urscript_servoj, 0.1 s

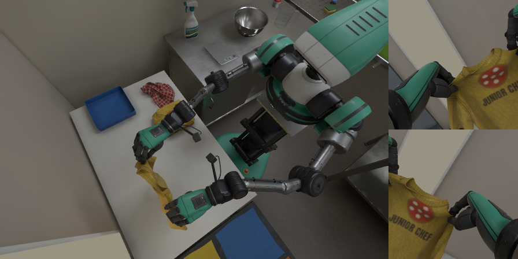R joints 74 9 -36 62 15 -49 30, 770 -71 1267, 62 14 -77, 77 5 63, 0, tips 15 36 124, 21 50 126, 8 50 127, -13 47 122, -28 49 110. L joints 78 21 -48 64 30 -43 33, 771 116 1263, 61 -19 -77, -78 5 -63, 0, tips 14 -41 125, 21 -52 126, 2 -47 125, -13 -47 122, -28 -49 110. Torso joints 345. Base. Camera 752 169 1916, -27 -34 -90, -84 55 5
servoj([1.2982, 0.1612, -0.6353, 1.0769, 0.2664, -0.8507, 0.5261]) # right
rq_move(255) # right
set_thumb([0.015, 0.036, 0.124]) # right
set_index([0.021, 0.050, 0.126]) # right
set_middle([0.008, 0.050, 0.127]) # right
set_ring([-0.013, 0.047, 0.122]) # right
set_little([-0.028, 0.049, 0.110]) # right
servoj([1.3634, 0.3634, -0.8298, 1.1089, 0.5297, -0.7587, 0.5742]) # left
rq_move(255) # left
set_thumb([0.014, -0.041, 0.125]) # left
set_index([0.021, -0.052, 0.126]) # left
set_middle([0.002, -0.047, 0.125]) # left
set_ring([-0.013, -0.047, 0.122]) # left
set_little([-0.028, -0.049, 0.110]) # left
set_torso([0.345])
set_base([0.000, 0.000, 0.0000])

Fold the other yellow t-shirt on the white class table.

servoj([1.2253, 0.1847, -0.6381, 1.1581, 0.2203, -0.8407, 0.5703]) # right
rq_move(254) # right
set_thumb([0.019, 0.069, 0.109]) # right
set_index([0.019, 0.029, 0.115]) # right
set_middle([0.005, 0.038, 0.120]) # right
set_ring([-0.012, 0.048, 0.122]) # right
servoj([1.2989, 0.3999, -0.8270, 1.1864, 0.4808, -0.7446, 0.6207]) # left
rq_move(254) # left
set_thumb([0.020, -0.074, 0.108]) # left
set_index([0.019, -0.030, 0.116]) # left
set_middle([0.005, -0.037, 0.120]) # left
